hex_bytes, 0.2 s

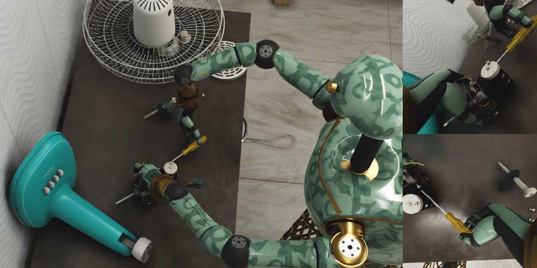R 34 1565 887, 46 53 -71, -35 85 40, 12, tips 13 26 104, 18 50 105, 4 50 105. L -87 1567 762, -12 99 12, 61 17 -78, 71, tips 4 1 103, 19 -84 106, 4 -81 105. Camera 1615, 3 86 50, 100 -3 0

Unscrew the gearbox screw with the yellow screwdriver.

8078078008F180D80DFFF8008008008008008008008008008008008008008008004E8800800800800800800800800800
